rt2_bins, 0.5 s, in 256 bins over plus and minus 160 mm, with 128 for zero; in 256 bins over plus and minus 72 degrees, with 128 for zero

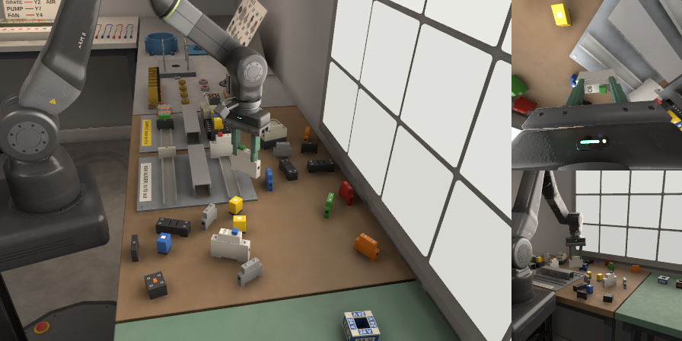R 527 -83 947, 0 0 -100, -50 86 0, 44. Base. Camera 135 -936 1494, 37 76 -54, 90 -43 3

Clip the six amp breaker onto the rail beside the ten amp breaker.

0 124 201 122 128 128 189 176 128 128 128
